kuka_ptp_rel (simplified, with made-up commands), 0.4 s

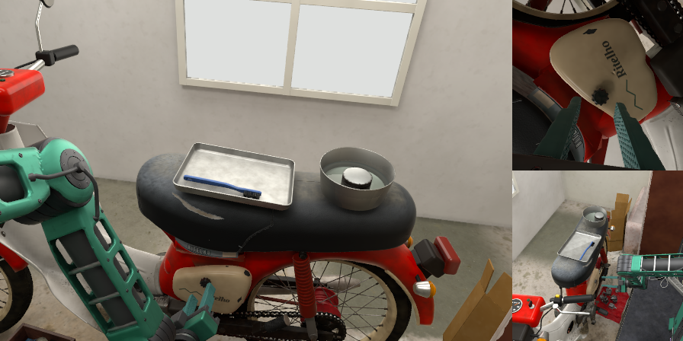R joints 3 107 -26 91 3 -92 167, 852 -291 354, 95 -4 -30, -17 75 -64, 46. Camera 237 -408 1106, 85 1 -53, 4 -100 6

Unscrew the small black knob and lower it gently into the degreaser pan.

PTP_REL {A1 0.58, A2 1.67, A3 -3.33, A4 -3.40, A5 -15.97, A6 -0.44, A7 -1.62}
GRIP(41.6)
